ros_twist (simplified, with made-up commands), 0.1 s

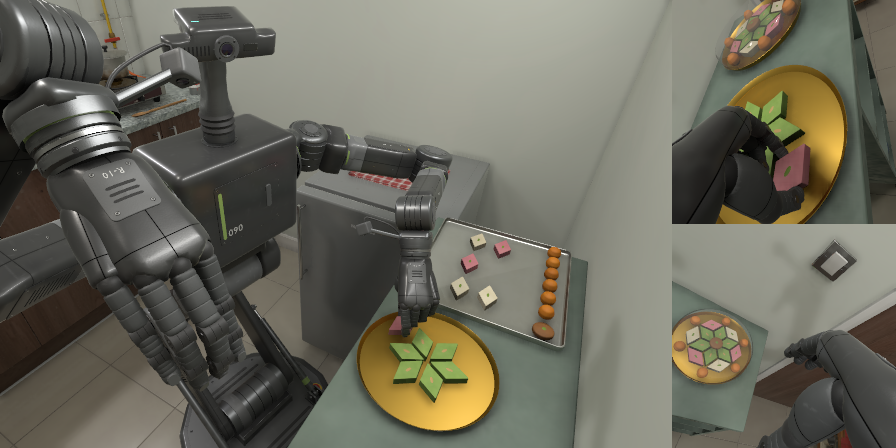R 424 -321 398, 0 0 -100, 100 0 0, 96, tips 15 -12 123, 21 106 124, 4 106 125, -13 107 122, -28 104 102. L 416 97 31, 0 -1 -100, -65 76 0, 20, tips 14 -23 124, 15 -70 125, 6 -44 66, -10 -42 59, -21 -41 53. Base. Camera 669 -420 655, -53 63 -57, 76 66 2

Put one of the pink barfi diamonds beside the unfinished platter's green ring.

right_twist: {linear: {x: 0.000, y: 0.000, z: 0.000}, angular: {x: 0.00, y: 0.00, z: 0.00}}
right_gripper: {position: 0.096}
right_thumb: {thumb_x: 0.000, thumb_y: 0.000, thumb_z: 0.000}
right_index: {index_x: 0.000, index_y: 0.000, index_z: 0.000}
right_middle: {middle_x: 0.000, middle_y: 0.000, middle_z: 0.000}
right_ring: {ring_x: 0.000, ring_y: 0.000, ring_z: 0.000}
right_little: {little_x: 0.000, little_y: 0.000, little_z: 0.000}
left_twist: {linear: {x: -0.001, y: 0.000, z: -0.015}, angular: {x: 0.00, y: 0.00, z: 0.00}}
left_gripper: {position: 0.004}
left_thumb: {thumb_x: -0.010, thumb_y: 0.030, thumb_z: 0.010}
left_index: {index_x: -0.010, index_y: -0.030, index_z: 0.010}
left_middle: {middle_x: 0.000, middle_y: 0.000, middle_z: 0.000}
left_ring: {ring_x: 0.000, ring_y: 0.000, ring_z: 0.000}
left_little: {little_x: 0.000, little_y: 0.000, little_z: 0.000}
cmd_vel: {linear: {x: 0.000, y: 0.000}, angular: {z: 0.00}}
